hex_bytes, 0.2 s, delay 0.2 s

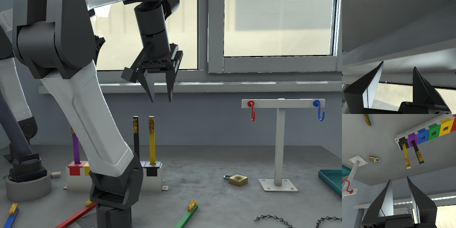R -24 75 687, 15 86 48, -97 3 26, 39. L -309 16 1122, 40 85 32, -71 7 70, 75. Camera 308, 0 16 99, 100 1 0

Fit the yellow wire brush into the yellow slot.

9858778D079487C726AD48007FF800800800800000
